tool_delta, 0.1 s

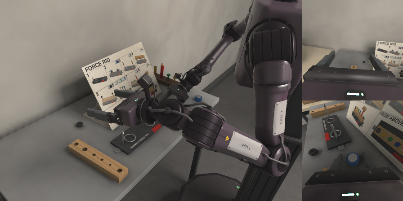R 100 662 946, -70 58 -43, -53 0 85, 61. L -110 367 532, -86 18 47, 48 2 88, 110. Base. Camera 684, 3 55 83, 100 -5 0

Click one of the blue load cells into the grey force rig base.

R500500500500500500464 L500500500500500500500 B500500500
